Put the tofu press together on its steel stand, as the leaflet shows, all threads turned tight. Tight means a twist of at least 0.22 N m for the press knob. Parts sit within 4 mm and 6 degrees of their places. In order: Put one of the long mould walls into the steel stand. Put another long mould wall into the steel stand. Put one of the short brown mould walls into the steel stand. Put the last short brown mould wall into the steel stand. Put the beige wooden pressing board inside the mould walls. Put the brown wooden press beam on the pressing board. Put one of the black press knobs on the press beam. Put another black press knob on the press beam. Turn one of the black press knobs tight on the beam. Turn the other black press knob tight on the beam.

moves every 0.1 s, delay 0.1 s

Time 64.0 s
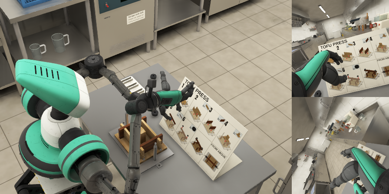C544 R531714495523505597593526476096t515488623i521606624m504606625r487607622l472604602e487759390 L536798531554583492434537435044t515482624i524424626m507423625r490459566l478461560e439774586

B510495500
hold
hold
hold
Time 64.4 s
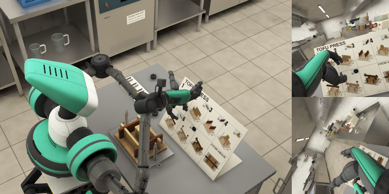C544 R537714496523505597593526476096t515488623i521606624m504606625r487607622l472604602e492759390 L542799532554584491433537435044t515482624i524424626m507423625r490459566l478461560e445774586

hold
hold
hold
hold
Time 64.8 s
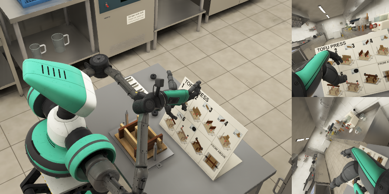C544 R536713495523505597594526476096t515488623i521606624m504606625r487607622l472604602e492759390 L541798532555583491434537435044t515482624i524424626m507423625r490459566l478461560e445774586

hold
R499500500 L499498500
R501505501e497501499 Le501502501
R502511501e494505498 L500499500e503506501
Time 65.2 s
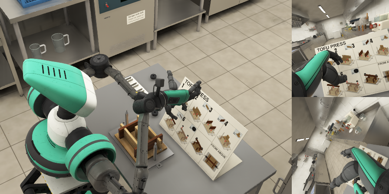C544 R536713495523505597594526476096t515488623i521606624m504606625r487607622l472604602e492759390 L541798532555583491434537435044t515482624i524424626m507423625r490459566l478461560e445774586

R501514501e494509498 Le504510502
R500513500e495510499 L500499500e505510502
R499509499e495508499 L500500500e504508502
R498504499e494503499 Le503505501
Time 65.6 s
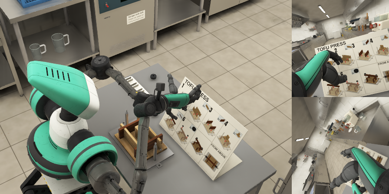C544 R537719496524505597593526476096t515488623i521606624m504606625r487607622l472604602e490762389 L541798532554583491434537435044t515482624i524424626m507423625r490459566l478461560e446778587

R497499499e494498498
hold
hold
hold
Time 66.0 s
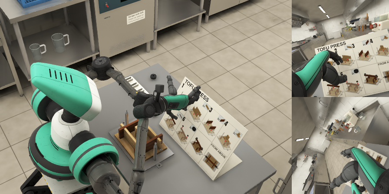C544 R536720496523505597594526476096t515488623i521606624m504606625r487607622l472604602e488763389 L541798532555583491434537435044t515482624i524424626m507423625r490459566l478461560e447779587

R501500500
L500496500t500501500i500499500
L500489500
L500480500
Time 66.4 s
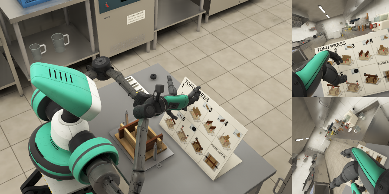C544 R536720495523505597593526476096t515488623i521606624m504606625r487607622l472604602e488763389 L541798532555583491434537435044t515482624i524424626m507423625r490459566l478461560e447779587

L500472501
L500467506
L500465514499501500500e493484504
L499469525499501501500
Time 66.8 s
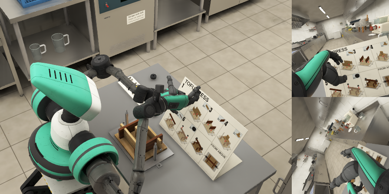C544 R536720495523505597594526476096t515488623i521606624m504606625r487607622l472604602e488763389 L541787533555583491434537435045t515483624i524423626m507423625r490459566l478461560e447775587

L499476536498501501500
L500483544497501501500
L500486550497502501500
L499489552498502502500e477503520
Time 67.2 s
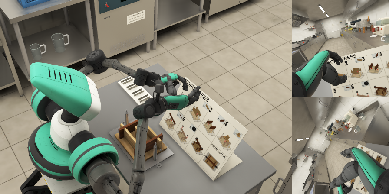C544 R536720495523505597594526476096t515488623i521606624m504606625r487607622l472604602e488763389 L541776547553584488432534435045t515483624i524423626m507423625r490459566l478461560e440772593

L498490552497502502500e477502518
L496493550496502502500e479505516
L492500548494503503500e478508516
L490509543493504504500
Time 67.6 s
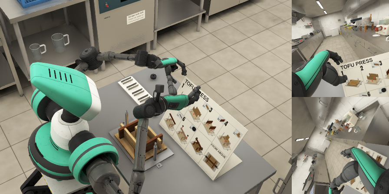C544 R536720495523505597594526476096t515488623i521606624m504606625r487607622l472604602e488763389 L540772569550585483429529436045t515483624i524423626m507423625r490459566l478461560e431774601

L490517537492505505500
L495526530492505505500
L503533524493504505500
L514538518495503504500
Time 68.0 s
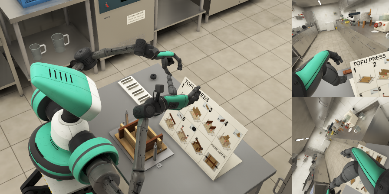C544 R536720496523505597594526476096t515488623i521606624m504606625r487607622l472604602e488763389 L536779584542585470423516438045t515483624i524423626m507423625r490459566l478461560e423780606

L522541515496502503500
L527543512497502502500e515514492
L528543512498502502500e518512489
L529542512498501501500e521513487
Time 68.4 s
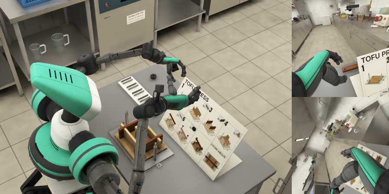C544 R536720495524505597593526476096t515488623i521606624m504606625r487607622l472604602e488763389 L545796591537585462420508441045t515483624i524423626m507423625r490459566l478461560e427787604

L529543511497501501500e523514484
L529544511497501502500
L528542511498501502500
L525541510498501501500
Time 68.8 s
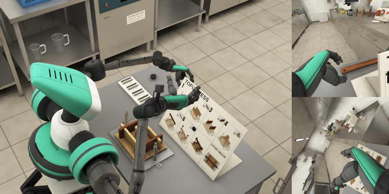C544 R536720496524505597593526476096t515488623i521606624m504606625r487607622l472604602e488763389 L557815596533584458418503443045t515483624i524423626m507423625r490459566l478461560e437792597

L521537508499501500500
L515532505
L509525503500500500500
L504516501
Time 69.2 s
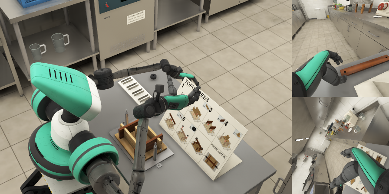C544 R536720495524505597593526476096t515488623i521606624m504606625r487607622l472604602e488763389 L565831600531584455417501444045t515483624i524423626m507423625r490459566l478461560e448796586

L501507500
hold
hold
L501506499500500501500
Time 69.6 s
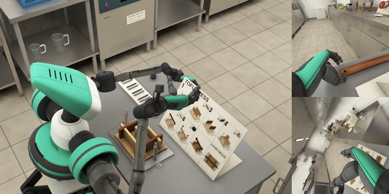C544 R536720495523505597593526476096t515488623i521606624m504606625r487607622l472604602e488763389 L566835600531584455417501444045t515483624i524423626m507423625r490459566l478461560e450797583

L502514497
L504517494
R500500500 L504515494
L504511494
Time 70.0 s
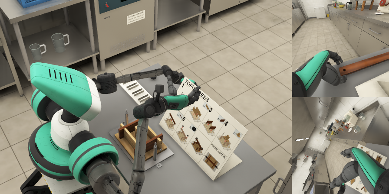C544 R536720495523505597593526476096t515488623i521606624m504606625r487607622l472604602e488763389 L567839599530584455417500444045t515483624i524423626m507423625r490459566l478461560e452797579

L502508496
hold
L500501500
hold
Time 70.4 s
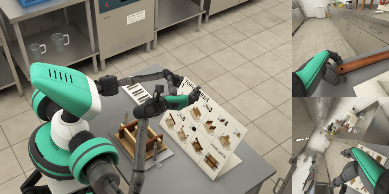C544 R536720495523505597593526476096t515488623i521606624m504606625r487607622l472604602e488763389 L568844597530584455417500444045t515483624i524423626m507423625r490459566l478461560e454798576

hold
Lt500497500i500503500m500502500
L500500499t500495500i500505500m500505500
Lt500495500i500505500
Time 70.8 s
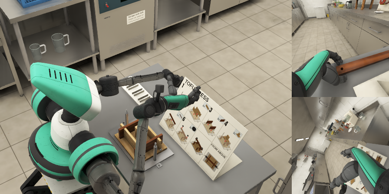C544 R536720495523505597594526476096t515488623i521606624m504606625r487607622l472604602e488763389 L568844597530584455417500444043t515482624i524424626m507424625r490459566l478461560e454798575

Lt500495500i500506500m500505500
Lt500496500i500506500m500505500
Lt500496500i500506500m500505500
Lt500496500i500506500m500505500
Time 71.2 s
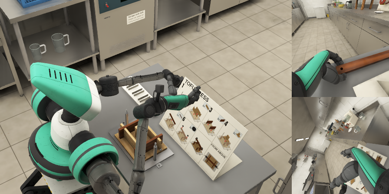C544 R536720495523505597594526476096t515488623i521606624m504606625r487607622l472604602e488763389 L568844597530584455417500444031t515477625i524431626m507431625r490459566l478461560e454798575

Lt500499500i500502500m499500500
Lt500491498i499504499m500502499r500500499l500500499
Lt501484496i499507498m500505498r500500497l501500497
L497500504t501480494i498509497m500508497
L493499509i499510497r500500497l501499497
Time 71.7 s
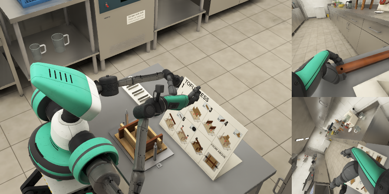C544 R536720495523505597593526476096t515488623i521606624m504606625r487607622l472604602e488763389 L568844597530584455417500444028t515475624i524433626m507432625r490459564l479461558e454798576

L487499516t501481495i498512497m499510497r500500497l501500497
L483499522l500500498
L479499527t502481495r500500497l500500498
L476499530
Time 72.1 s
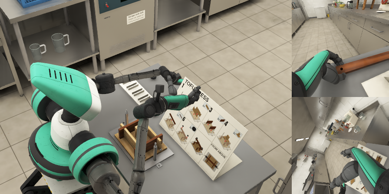C544 R536720496523505597594526476096t515488623i521606624m504606625r487607622l472604602e488763389 L564844603530584455417500444027t515475624i524433626m506433625r490460561l479461555e449801583

L475499531i499511497m500509497r500499497l500499498e478502523
L475499532
L475499532
L475499532r499499498l500499498
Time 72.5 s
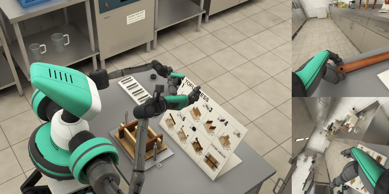C544 R536720496523505597594526476096t515488623i521606624m504606625r487607622l472604602e488763389 L552844618530584455417500444027t515475624i524434626m506433625r490459558l479460553e440802592

L475500531
L476500531
L477499530
L479499528
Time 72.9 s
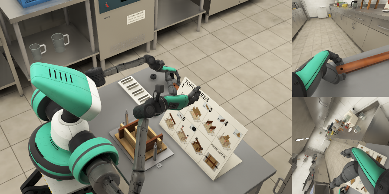C544 R536720496523505597594526476096t515488623i521606624m504606625r487607622l472604602e488763389 L542844631530584455417500444027t515475624i524434626m506433625r490458556l478459551e434803597

L483500522
L487500516
L492500510
L496500506
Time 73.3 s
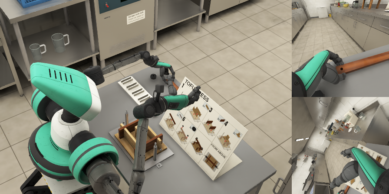C544 R536720496523505597594526476096t515488623i521606624m504606625r487607622l472604602e488763389 L535844640530584455417500444027t515475624i524434626m507433625r490458556l478459551e433802599

L498500502
hold
hold
hold
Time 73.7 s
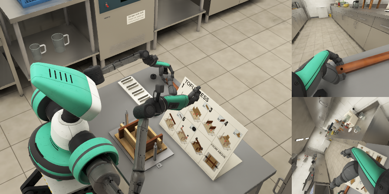C544 R536720496523505597594526476096t515488623i521606624m504606625r487607622l472604602e488763389 L534844641530584455417500444027t515475624i524434626m507433625r490458556l478459551e433802599

Lt502490498i499505499m500505499r500499500
L500499500t501500500i500501500m500501500r500500499
Lt500501500i500499500m500499500r500501500
L501498500t500501500i500498500m500498500r500501500
L501495498t500501500i500497500m500497500
L503492495501500500500t500502500i500497500m500497500r500499500
L507489488503500502500t500507500i500491500m500493500r500501502l500500502
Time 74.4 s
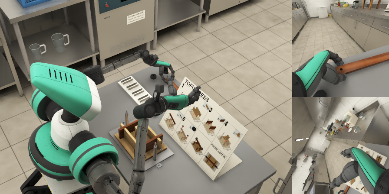C544 R536720496523505597593526476096t515488623i521606624m504606625r487607622l472604602e488763389 L535843641530584455417500444032t515478625i524431626m507430626r490459556l478459551e433801599

L513487480504500503500t500505500r500501506l500501503
L519487470505500503500r500501505l501502506e501494501
L523489463506501504500i500499500
L524491461507501505500r500499504l500500503
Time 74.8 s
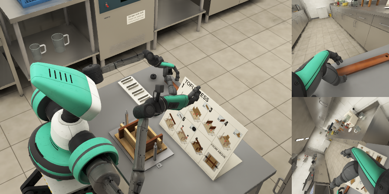C544 R536720496523505597594526476096t515488623i521606624m504606625r487607622l472604602e488763389 L540839633527587460417500444045t515483625i524423626m507424626r490460561l478460554e432800600

L524492462507501505500l500500502
L520493469506501504500l500500502
L515495477505501503500r500500502
L508497487
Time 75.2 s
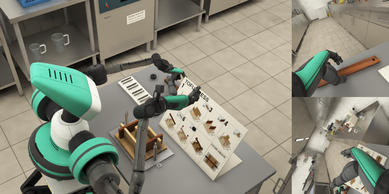C544 R536720495523505597593526476096t515488623i521606624m504606625r487607622l472604602e488763389 L550835617520593469416500446045t515483625i524423626m507424626r490459565l478461559e438797596

Lr500501501
hold
hold
hold
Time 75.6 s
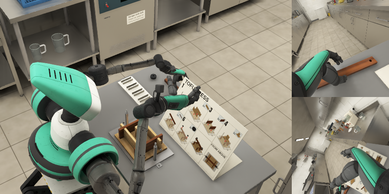C544 R536720496523505597594526476096t515488623i521606624m504606625r487607622l472604602e488763389 L551835615519594470416500446045t515483625i524423626m507424626r490460566l478461559e439796594

hold
L500507499
L500515499
L500519499500501500500
L499516500
